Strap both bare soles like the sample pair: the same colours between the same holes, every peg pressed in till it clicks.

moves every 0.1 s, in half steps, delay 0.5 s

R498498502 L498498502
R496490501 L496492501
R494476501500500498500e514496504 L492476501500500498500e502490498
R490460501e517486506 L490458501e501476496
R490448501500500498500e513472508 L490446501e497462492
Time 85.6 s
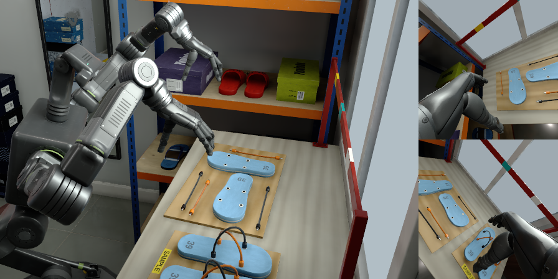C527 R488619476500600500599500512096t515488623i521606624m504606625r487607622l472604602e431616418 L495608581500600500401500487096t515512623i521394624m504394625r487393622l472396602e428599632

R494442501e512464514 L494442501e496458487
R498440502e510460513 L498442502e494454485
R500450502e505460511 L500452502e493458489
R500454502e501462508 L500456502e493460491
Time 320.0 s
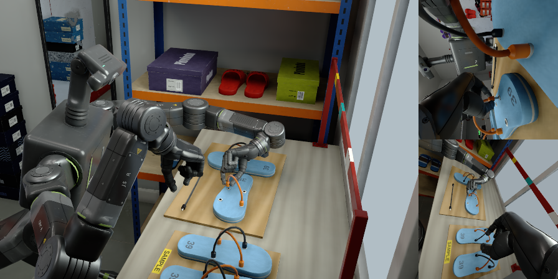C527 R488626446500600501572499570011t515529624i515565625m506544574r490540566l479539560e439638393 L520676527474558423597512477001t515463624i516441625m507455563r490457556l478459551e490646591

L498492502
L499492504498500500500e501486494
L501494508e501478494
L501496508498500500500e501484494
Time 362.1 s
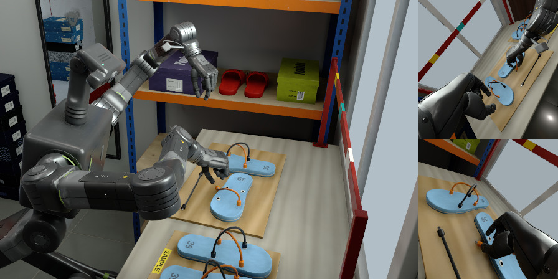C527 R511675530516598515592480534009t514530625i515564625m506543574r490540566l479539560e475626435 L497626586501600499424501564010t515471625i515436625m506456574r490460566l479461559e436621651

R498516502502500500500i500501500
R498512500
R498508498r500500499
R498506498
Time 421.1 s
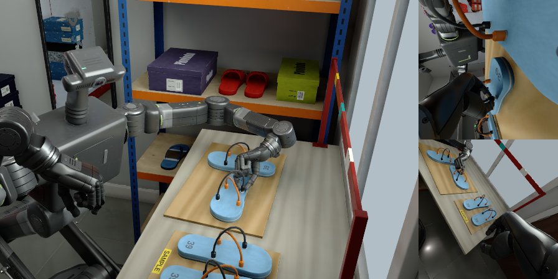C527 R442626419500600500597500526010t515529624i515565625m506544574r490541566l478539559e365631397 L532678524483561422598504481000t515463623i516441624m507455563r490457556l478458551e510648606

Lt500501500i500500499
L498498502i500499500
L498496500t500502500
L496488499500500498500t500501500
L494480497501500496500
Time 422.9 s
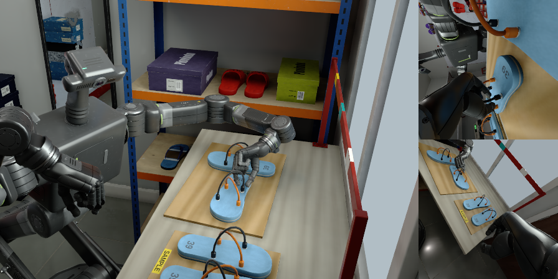C527 R442626419500600500597500526010t515529624i515565625m506544574r490541566l478539559e365631397 L531674523485561422598500482004t515467624i515439626m506457574r490460566l479461559e510647607

Lt500494500i501508498
Li501505498
Lt501491497i501509497m500500499r500500499
Lt502487495i503514495m500500497r500500497l500499498
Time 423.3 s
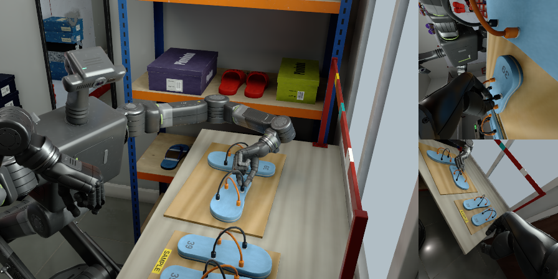C527 R442626419500600500597500526010t515529624i515565625m506544574r490541566l478539559e365631397 L531674523485561422598500482000t515463625i516445627m506457574r490460566l479461559e510647607

Lt502485494i503517494l501500497
L500498502500500498500m500500497r500500497l501499497
L500500502t501485495m500500497r500500497l501499498
Lm500500497r500500497l500500498
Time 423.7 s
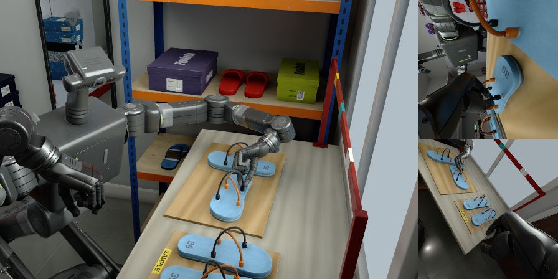C527 R442626419500600500597500526010t515529624i515565625m506544574r490541566l478539559e365631397 L531674523485561422598500482000t514462626i516446626m506457574r490460566l479461559e510647607

L498500500500500498500m500500497r500500497l500500498
Lm500500497l500500498
Lm500500497r500499497l500499498
Lm500500497l500499498
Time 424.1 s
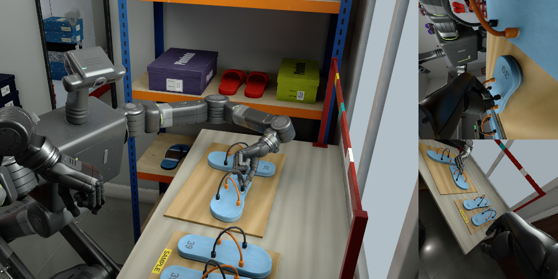C527 R442626419500600500597500526010t515529624i515565625m506544574r490541566l478539559e365631397 L531674523485561422598500481000t515462625i517449626m506457571r490460562l479460556e510647607

Lm500500497r500499498l500499498
Lm500499498
L500502502500500502500t503476490i504522490r500498499
L500506502499500504500t505465483i507533482m500499500
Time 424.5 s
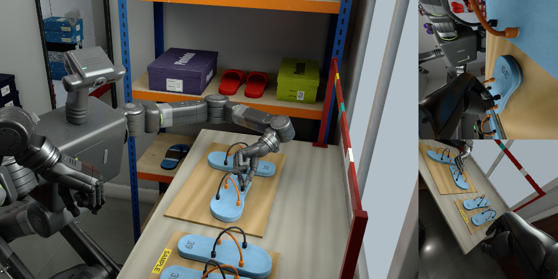C527 R442626419500600500597500526010t515529624i515565625m506544574r490541566l478539559e365631397 L531674523486561422598499481000t515462625i517449626m506456567r490460559l479460554e509647607

L500510502499500504500t505462480i507536479
L500514502501500504500
L502516502501500504500t506462480i508535478m500500499l500499500
L502518502503500504500
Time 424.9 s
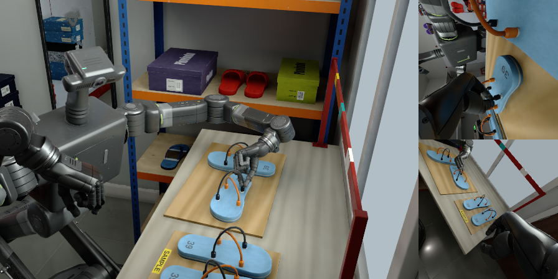C527 R442626419500600500597500526010t515529624i515565625m506544574r490541566l478539559e365631397 L531674523486561422598499481000t515462625i517449626m506456563r490459557l478459551e509647607

L503520504503500504500t507462480
L503520504503500504500
L503518504
L503520504504498502500r499500499
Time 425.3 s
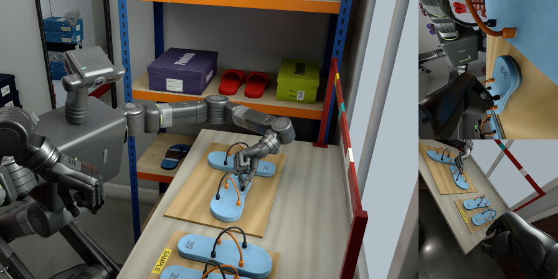C527 R442626419500600500597500526010t515529624i515565625m506544574r490541566l478539559e365631397 L531675523484560422598502481000t513461625i517451625m506455564r490457556l478459551e510648607

hold
hold
L503518506502500502500
hold
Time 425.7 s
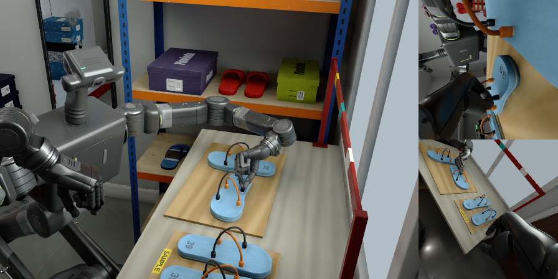C527 R441626419500600500597500526010t515529624i515565625m506544574r490541566l478539559e365631397 L531676523482560422598504481000t513460625i517450625m506455563r490457556l478458551e510648606

hold
L503508506
L501500506i508535478
L501498506502500498500t505473487i505525486m500500503r500501502l501501501
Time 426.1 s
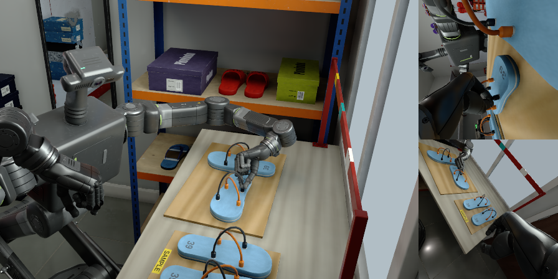C527 R441626419500600500597500526010t515529624i515565625m506544574r490541566l478539559e365631397 L531676523482560422598505482000t513460624i517450625m506455563r490457556l478458551e510649605

Lt503494497i501503497m500501506r500501504l501503503
Lt502510500i499488500m500501510r501503507l501502505
Lt502513501i498485500m500501508r500502507
Lt502514501i498485500m500500505r500501505l500500502
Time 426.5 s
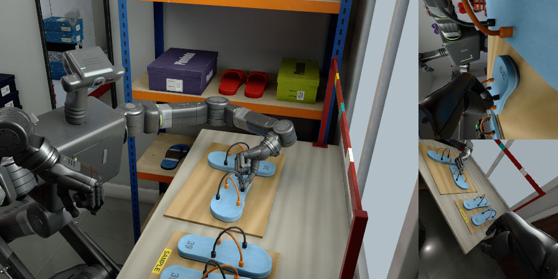C527 R441626419500600500597500526010t515529624i515565625m506544574r490541566l478539559e365631397 L531676523482560422598506481000t513460624i517450625m506455563r489457556l478458551e510649605

Lt500506500i499494500r500499503l500500502
Lt500501500i500499501r500500502
Li500501501r500500501l500500502
L498496500t500499500
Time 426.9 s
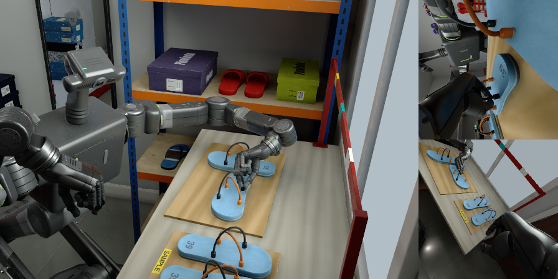C527 R442626419500600500596500526010t515529624i515565625m506544574r490541566l478539559e365631397 L532676524482561423598505481000t514463624i516444625m506457571r490460562l479461555e510649606

L498494500500500498500i500501500
L499490504l501500501
L500488512
L503482523498500498500
